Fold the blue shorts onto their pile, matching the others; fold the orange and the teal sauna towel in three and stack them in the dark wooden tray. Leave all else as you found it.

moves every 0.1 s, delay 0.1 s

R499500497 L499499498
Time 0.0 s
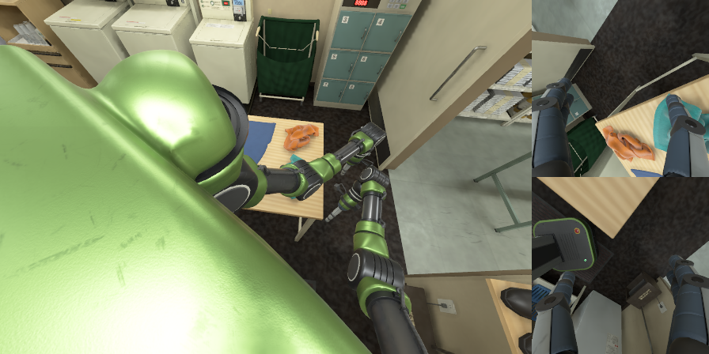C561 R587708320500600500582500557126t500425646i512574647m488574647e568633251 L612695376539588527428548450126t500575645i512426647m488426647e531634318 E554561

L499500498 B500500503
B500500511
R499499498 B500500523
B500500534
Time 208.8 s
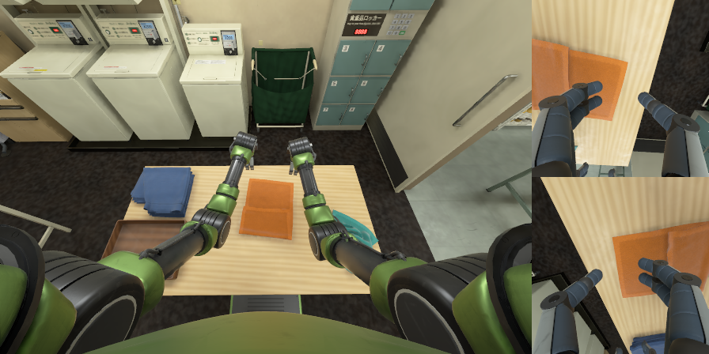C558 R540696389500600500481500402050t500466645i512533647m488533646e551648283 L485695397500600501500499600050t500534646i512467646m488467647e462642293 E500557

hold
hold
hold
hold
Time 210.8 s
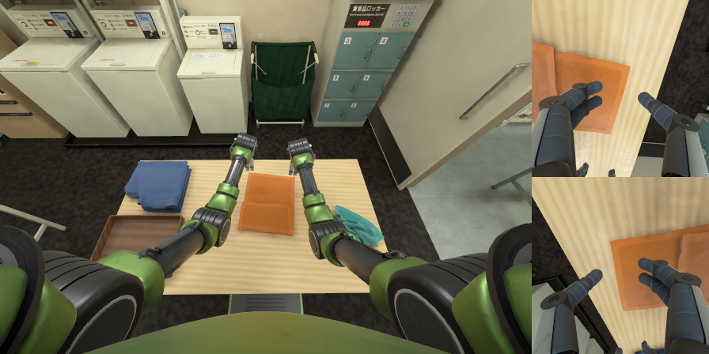C558 R540698389500600500481500402050t500466645i512533647m488533646e551648283 L485698397500600500500500600050t500534646i512467646m488467647e462642293 E500557

R501525499e499519511 L501525498e502517511
R501525498e499519511 L500525498e502517511
R501523498e499519511 L500523498e502517511
R500519498e499519511 L500518499e502517511
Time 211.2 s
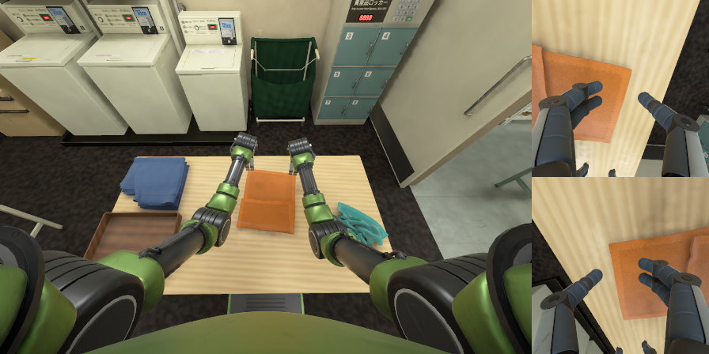C558 R540698389500600500481500402050t500466645i512533647m488533646e551647284 L485698397500600500500500600050t500534646i512467646m488467647e462642293 E500557

Re499512511 L500511499e502510511
R500505499
hold
hold
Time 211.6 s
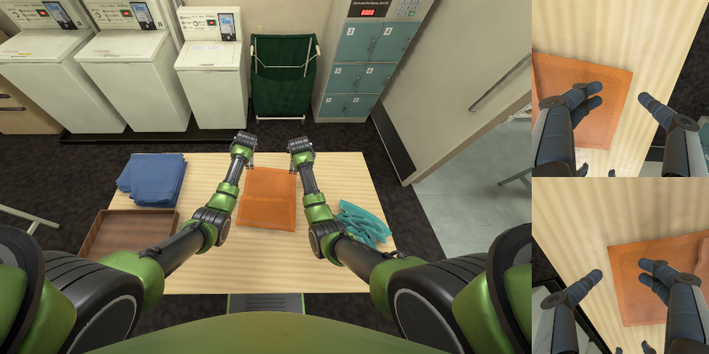C558 R540696389500600500481500402050t500466645i512533647m488533646e551647284 L485696397500600500500500600050t500534646i512467646m488467647e462642293 E500557

hold
hold
R501502499t500505500i500495500m500495500 L500503499t500495500i500505500m500505500
R502504500499499500500 L500505499499501500500
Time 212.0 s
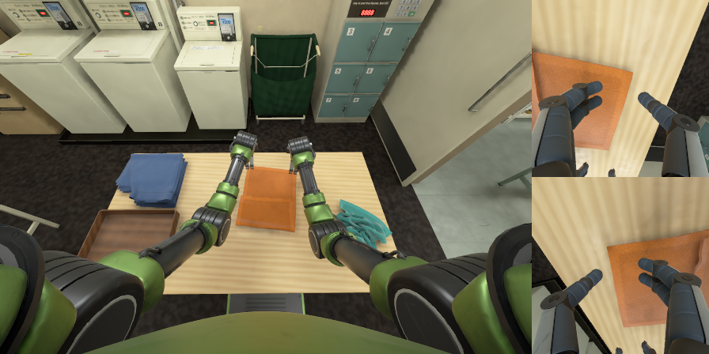C558 R540696389500600500481500402050t500466645i512533647m488533646e551647284 L485696398500600500500500600050t500534646i512467646m488467647e462642294 E500557

R502507500t500505500i500495500 L500508500498502500500t500495500m500505500
R503510501498499500500t500504500i500496500m500495500 L499510501498502500500t500499500i500501500m500501500
R503513502498498500500t500505499i500496499 L499513502498503500500t500493498i500504499m500505499
R504514502497498500500t500502500i500498500 L499515501497503500500t500497500i500503500m500503500
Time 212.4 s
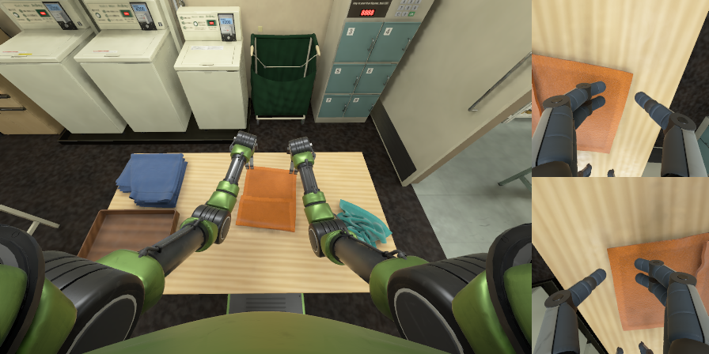C558 R541699390500600498482498402038t500472645i512527647m488527646e551647285 L485699398500600498502502600040t500529646i512472646m488472647e462641295 E500557

R503515501497498501500t500506499i500495499m500496499 L500515501497504500500t500493498i500504499m500505499
R502516500497498501500t500500501i500500501m500499500 L500516500497503500500t500501501i500501501m500501501
R501517499 L500516499497503500500
R501516499498499500500m500501501 L500516498
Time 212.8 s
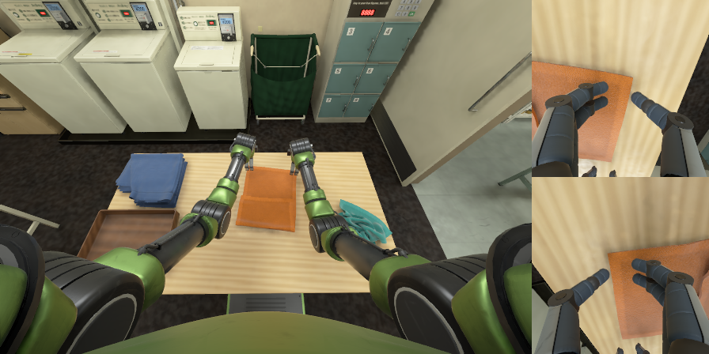C558 R542704391499600494485494401032t500475645i512524647m488524646e551645288 L485704399500600494506506600032t500524645i512475646m488475646e462639298 E500557

R501515499499499500500i500501500 L500514498
R501513499 L499513497
R500511498 L500509498
R500508498 L500507498
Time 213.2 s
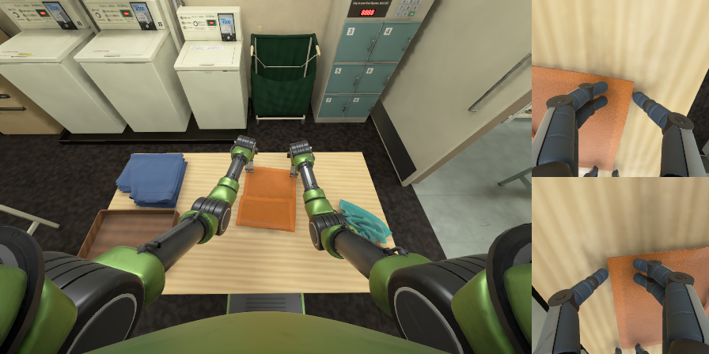C558 R542709391499600493486493401034t500474646i512526647m488525647e551645289 L485709399500600493507507600035t500526646i512475647m488475647e462637300 E500557

hold
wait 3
Rt500499500 Lm500500499
Rt500506500i500494500m500494500 Lt500495500i500506500m500506500
L500501497
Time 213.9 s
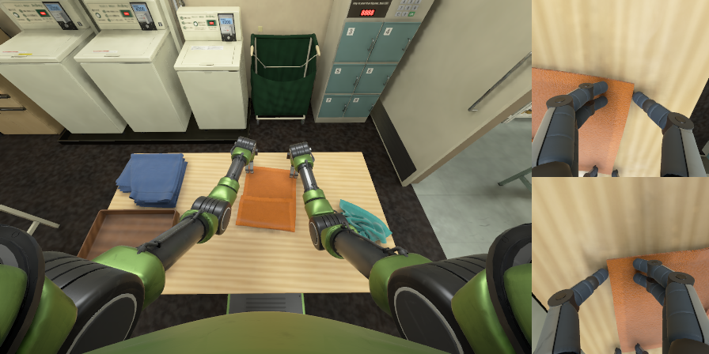C558 R542711391499600493486493401034t500474646i512526647m488525647e551645289 L485711399500600493507507600034t500526646i512475647m488475647e462637301 E500557

R500502498 Lt500494500m500505500
Rt500506500i500494500m500494500 Lt500494500i500506500m500506500
Rt500506500i500494500m500494500 Lt500494500i500506500m500506500
Rt500506500i500494500m500494500 Lt500494500i500506500m500506500
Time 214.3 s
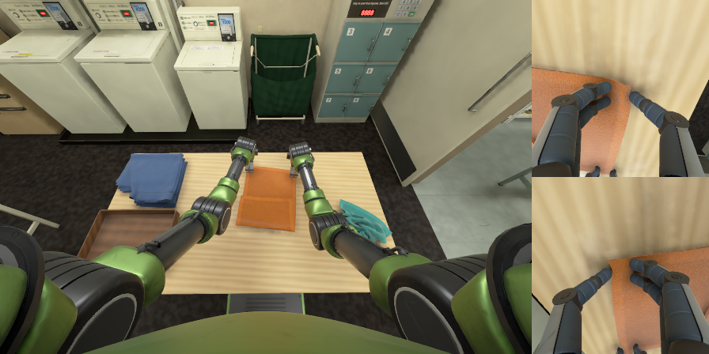C558 R542711391499600493486493401023t500480646i512520647m488520647e551645289 L485711399500600493507507600023t500520646i512480647m488480647e462637301 E500557

Rt500507499i500494499m500494499 Lt500494500i500506500m500506500
Rt500507499i500494499m500493499 Lt500494500i500506500m500506500
R501501499t500506500i500494500m500494500 Lt500494500i500506500m500506500
Rt500505500i500495500m500495500 Lt500494500i500506500m500507500
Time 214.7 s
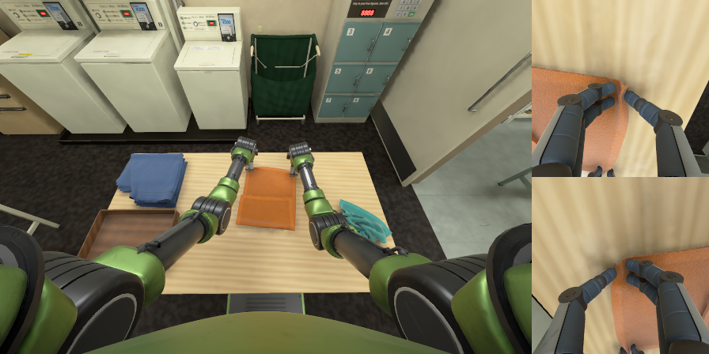C558 R542711391499600493486493401010t500487646i512514647m488514647e551645289 L485711399500600493507507600010t500513646i512486647m488486647e462637301 E500557

Rt500505500i500495500m500495500 Lt500494499i500506499m500507499
Rt500506500i500494500m500494500 Lt500494499i500507499m500507499
Rt500506500m500494500 Lt500495499i500508499m500508499
Rt500507499i500494499m500494499 Lt500498499m500503499
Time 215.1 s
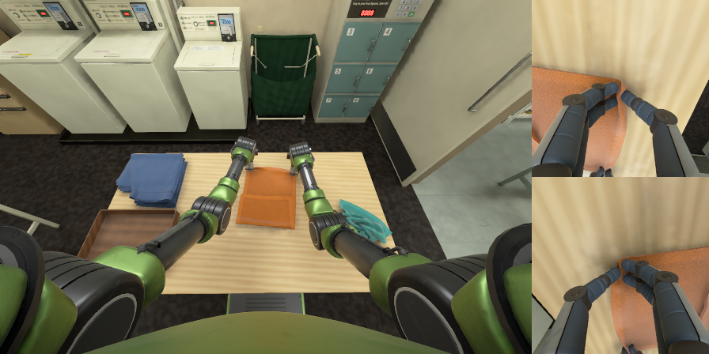C558 R542711391499600493486493401001t500492646i512510647m488510647e551644290 L485711399500600493507507600003t500509646i512489648m488490648e462637301 E500557

Rt500502499i500492499m500492499 Lt500490495i500509496m500510496
Rm500497499 Lt500481490i500515492m500516492
Rt500508496i500494497m500493497 Lt500475486i500520490m500521490
Rt500518492i500489494m500488494
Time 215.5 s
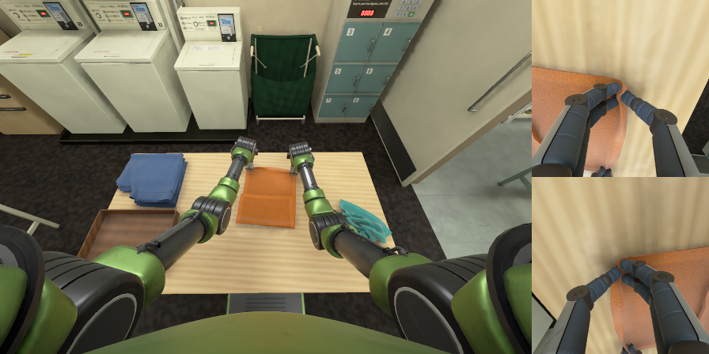C558 R542710391499600493486493401000t500492647i512507648m488508648e551644290 L485711399500600493507507600000t500508646i512491647m488492647e462637301 E500557

Rt500525487i500483491m500482491 Li500519491
Rt500526485i500481490m500480490
hold
hold
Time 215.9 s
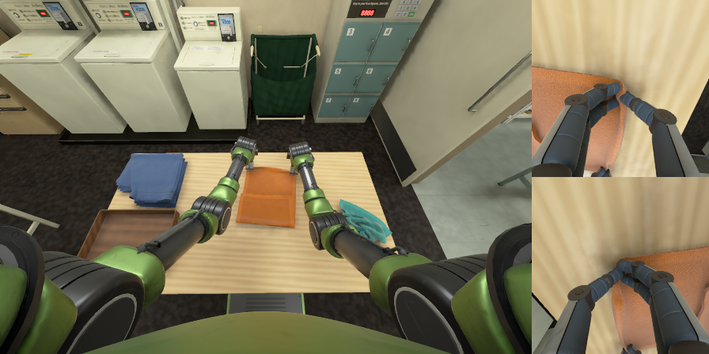C558 R542710391499600493486493401000t500496646i512505646m488508647e551644290 L485711399500600493507507600000t500507645i512492647m488493647e462637301 E500557

Rt500523486
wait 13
R501501498 L499500498
R501499498 L499498498
R500496497 L499495497
R500493496 L499492496
R500490495 L500490494
R500488493t500518489m500485492 L500488493
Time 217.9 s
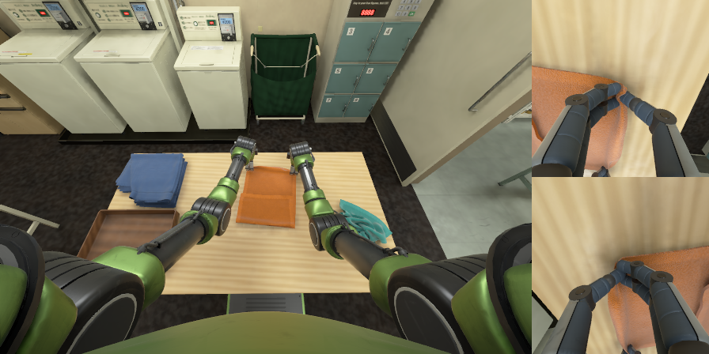C558 R542709390499600493486493401000t500500644i512503646m488504646e551645288 L485709399500600493507507600000t500507645i512493647m488493647e462637300 E500557

R500488492 L500488491
R499489491 L499489490
R499490490m500485492 L499490490
R499492490 L499492490
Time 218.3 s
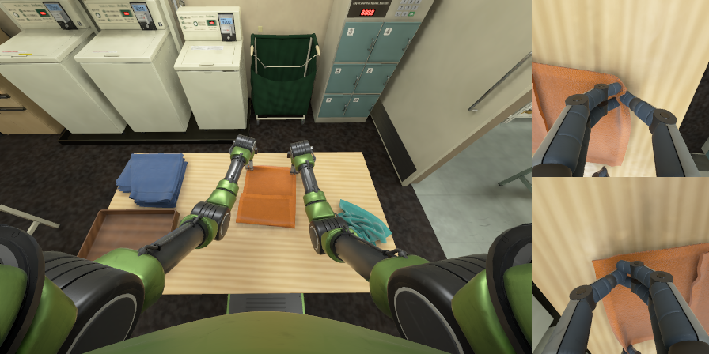C558 R542705388499600493486493401000t500500643i512503646m488503646e551646286 L484705397500600493507507600000t500507645i512493647m488493647e461640297 E500557

R499494492t500504498i500495498m500495498 L499494492
R500496493 L499496493
Rt500504497m500494497
Rt500505497m500495497
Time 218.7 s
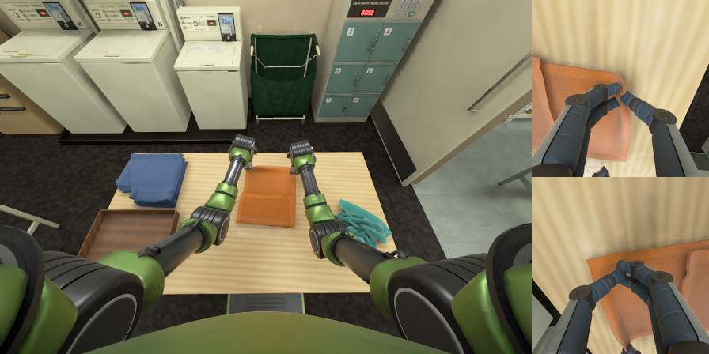C558 R541703386499600493486493401000t500499644i512504646m488504646e551648284 L484703394500600493507507600000t500507645i512493647m488493647e461642294 E500557

Rt500503498i500496498m500496498
Rt500501499i500498499m500498499
Rt500499500i500501500m500501500
Rm500500499
Ri500499500
R500500499t500499500i500499500m500499500
R500500500t500490501i500508501m500508501
R499500501t500480502i500522502m500519502
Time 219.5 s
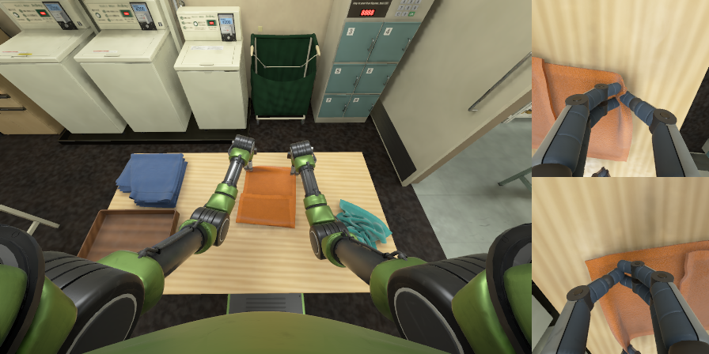C558 R541702385499600493486493401000t500497644i512504646m488505646e551648283 L484703394500600493507507600000t500507645i512493647m488493647e461642294 E500557

R499500502t500470501i500527501m500524501
R499501503500499500500t500475500i500520500m500520500
R499501505i500515499m500516499
R499501506501499500500i500508499
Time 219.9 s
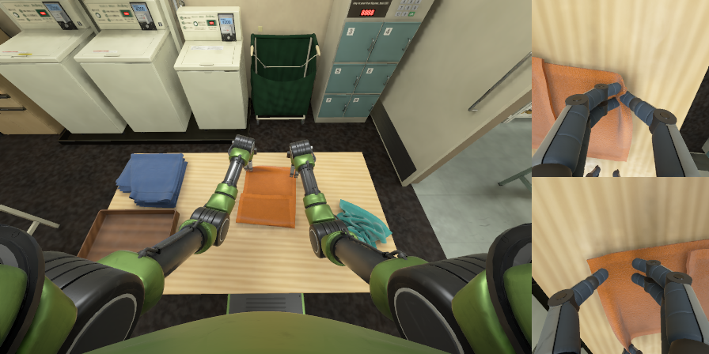C558 R541703386499600493486493401039t500470646i512527647m488526647e551647285 L484703394500600493507507600000t500507645i512493647m488493647e461642294 E500557

R499501507t500498500
R500502506
R500502505
R499502505
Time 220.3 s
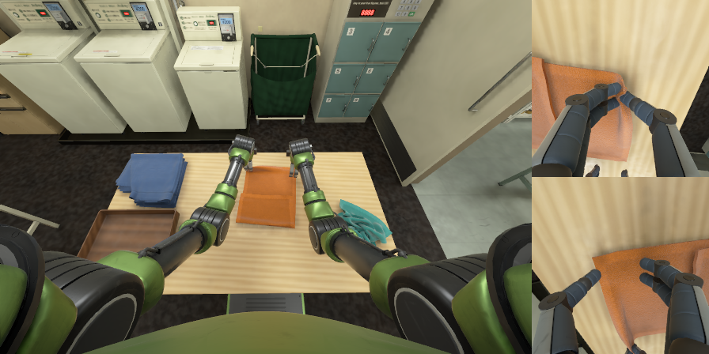C558 R540703389499600494487494401054t500464645i512535647m488535647e551646287 L484703394500600493507507600000t500507645i512493647m488493647e461642294 E500557

R499503506
R499503506500499500500
R499505505
R499505504
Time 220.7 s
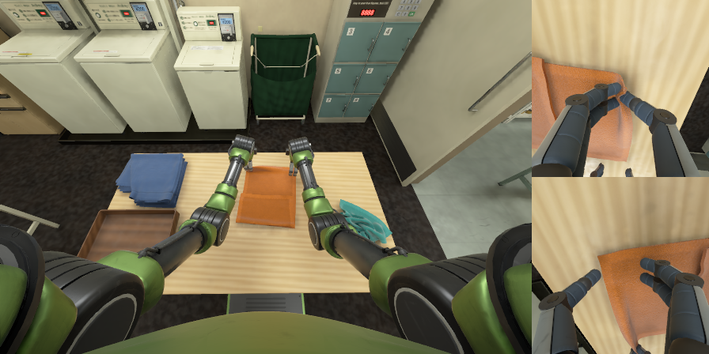C558 R540704392499600494487493401054t500464645i512535647m488535646e551644289 L484703394500600493507507600000t500507645i512493647m488493647e461642294 E500557

R500506502
R500507500
R500508499
R500508499
